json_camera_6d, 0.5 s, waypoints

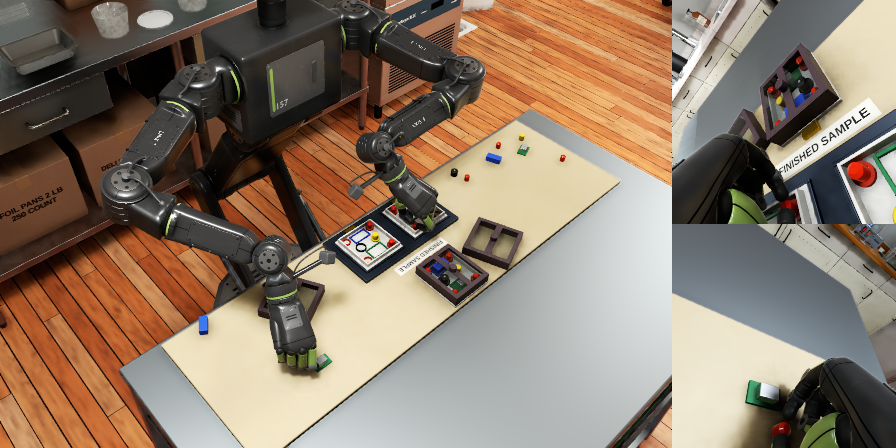R -64 259 1289, 0 69 72, 36 67 -65, 5, tips 18 33 106, 18 61 108, 6 44 75, -10 41 66, -22 39 60. L 184 4 1507, 15 55 82, -78 -45 44, 2, tips 18 -34 107, 19 -56 109, 7 -45 64, -10 -42 58, -21 -41 52. Base. Camera 1122, 0 -70 -72
{"right": {"position": [-0.064, 0.259, 1.289], "rotation": [0.933, -0.262, 0.248, 0.361, 0.670, -0.649], "gripper": 0.005, "thumb": [0.018, 0.033, 0.106], "index": [0.018, 0.061, 0.108], "middle": [0.006, 0.044, 0.075], "ring": [-0.010, 0.041, 0.066], "little": [-0.022, 0.039, 0.060]}, "left": {"position": [0.184, 0.004, 1.507], "rotation": [-0.610, 0.705, -0.362, -0.778, -0.447, 0.441], "gripper": 0.002, "thumb": [0.018, -0.034, 0.107], "index": [0.019, -0.056, 0.109], "middle": [0.007, -0.045, 0.064], "ring": [-0.010, -0.042, 0.058], "little": [-0.021, -0.041, 0.052]}, "base": [0.000, 0.000, 0.000]}

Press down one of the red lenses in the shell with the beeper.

{"right": {"position": [-0.064, 0.259, 1.289], "rotation": [0.933, -0.261, 0.248, 0.361, 0.669, -0.649], "gripper": 0.001, "thumb": [0.017, 0.034, 0.106], "index": [0.018, 0.055, 0.107], "middle": [0.006, 0.044, 0.074], "ring": [-0.010, 0.041, 0.065], "little": [-0.021, 0.038, 0.059]}, "left": {"position": [0.185, 0.003, 1.508], "rotation": [-0.628, 0.567, -0.533, -0.778, -0.454, 0.434], "gripper": 0.000, "thumb": [0.019, -0.037, 0.105], "index": [0.019, -0.052, 0.106], "middle": [0.007, -0.045, 0.066], "ring": [-0.010, -0.041, 0.059], "little": [-0.021, -0.040, 0.054]}, "base": [0.000, 0.000, 0.000]}
